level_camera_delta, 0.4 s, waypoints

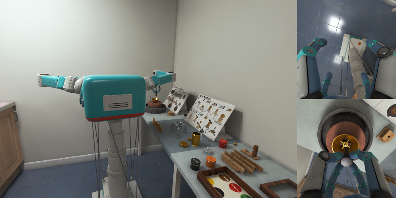R 98 306 1650, 0 100 -1, 0 -1 -100, 22, tips 0 -18 122, 18 0 123, 0 18 122, -18 0 122. L -554 361 1257, -1 100 1, 16 -1 99, 106, tips 0 60 123, 60 0 123, 0 -59 123, -60 0 123. Base. Camera 532, 1 23 97, 100 -2 0

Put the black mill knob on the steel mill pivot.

R500501501500500500485t500515492i478500487m500478488r522500488 L500501503500500500501t500500500i500500499m500500500r500500499 B498499514
